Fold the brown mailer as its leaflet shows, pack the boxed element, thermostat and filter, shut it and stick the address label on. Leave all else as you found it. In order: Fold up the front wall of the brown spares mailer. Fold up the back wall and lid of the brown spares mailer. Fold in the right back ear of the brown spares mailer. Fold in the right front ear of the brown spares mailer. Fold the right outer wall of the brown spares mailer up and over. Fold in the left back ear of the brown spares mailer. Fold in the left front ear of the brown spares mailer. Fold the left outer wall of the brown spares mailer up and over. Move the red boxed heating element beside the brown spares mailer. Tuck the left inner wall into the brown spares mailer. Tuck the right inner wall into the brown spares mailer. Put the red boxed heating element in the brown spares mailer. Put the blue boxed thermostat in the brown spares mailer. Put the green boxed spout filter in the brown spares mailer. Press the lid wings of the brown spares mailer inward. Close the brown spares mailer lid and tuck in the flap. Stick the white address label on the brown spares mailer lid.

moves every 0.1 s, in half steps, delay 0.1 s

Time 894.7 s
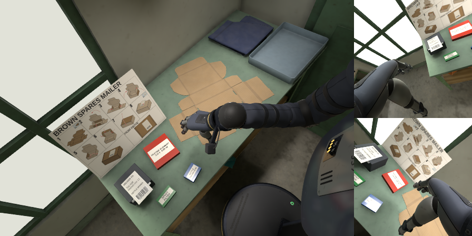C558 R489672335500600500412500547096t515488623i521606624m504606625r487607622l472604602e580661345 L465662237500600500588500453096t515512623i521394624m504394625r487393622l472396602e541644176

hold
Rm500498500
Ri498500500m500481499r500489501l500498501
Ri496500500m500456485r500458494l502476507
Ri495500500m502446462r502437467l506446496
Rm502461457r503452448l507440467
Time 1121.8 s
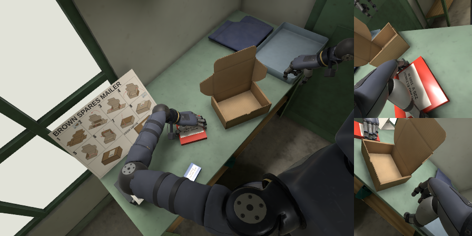C558 R593689403497600499417498555029t514517624i516577626m506543574r490540566l478539559e687630358 L479724368500600500402500478096t515522618i521385618m504386621r488386618l472395602e442649294

Ll496498499
Lm500507501l498498498
Lt498489504l499497498
hold
hold
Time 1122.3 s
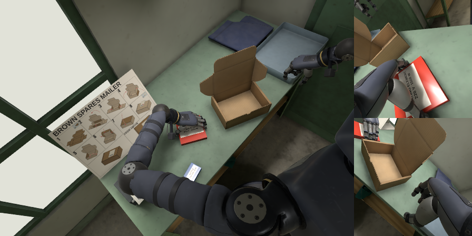C558 R593689403497600499417498555029t514517624i516577626m506543574r490540566l478539559e687630358 L479724368500600500402500479096t516522618i521384618m504386620r488386618l468392600e442649294

hold
hold
L499492498
L499482498
L498476501
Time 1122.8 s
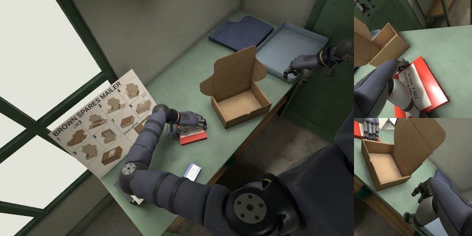C558 R593689403497600499417498555029t514517624i516577626m506543574r490540566l478539559e687630358 L479724368500600500402500478096t516523617i521385618m504386621r488386618l468390599e441648293

L501476502
L501482502
L500492500
hold
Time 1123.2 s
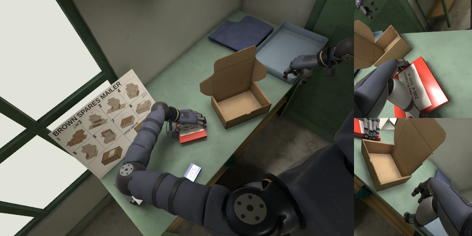C558 R593689403497600499417498555029t514517624i516577626m506543574r490540566l478539559e687630358 L479720368500600500402500478096t516523617i521385618m504386621r488386618l468390599e441647293

hold
L500466500e494478499
L502432499e490464493
L504416502e490458493
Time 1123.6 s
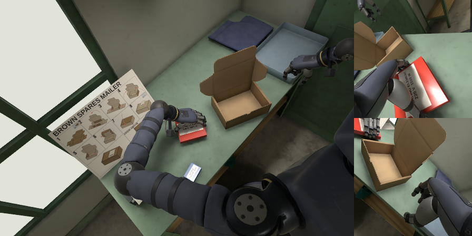C558 R593689403497600499417498555029t514517624i516577626m506543574r490540566l478539559e687630358 L479713368500600500402500478096t516523617i521385618m504386621r487386618l468390599e440643292

L511424504
L528436514
L547452522500498500500
L562472528500496500500
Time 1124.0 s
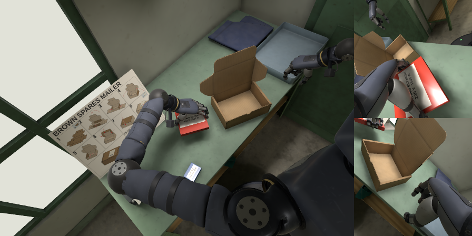C558 R593689403497600499417498555029t514517624i516577626m506543574r490540566l478539559e687630358 L483700370500600500402500478096t516523617i521385618m504386621r487386618l468390599e439638293

L570490532500494500500
L573498533500494500500e521496547
L573500533500494500500e524496547
L573498533e525498546
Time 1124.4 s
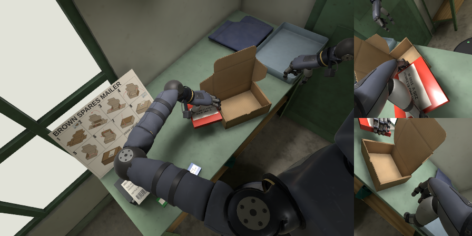C558 R593689403497600499417498555029t514517624i516577626m506543574r490540566l478539559e687630358 L500698378500600500404500474096t516523617i521385618m504386621r487386618l468390599e444636304

L573498533500496500500e528500547
L571498534500494500500e532494551
L571498534502494499500e532496546
L570498532502494499500e536498548
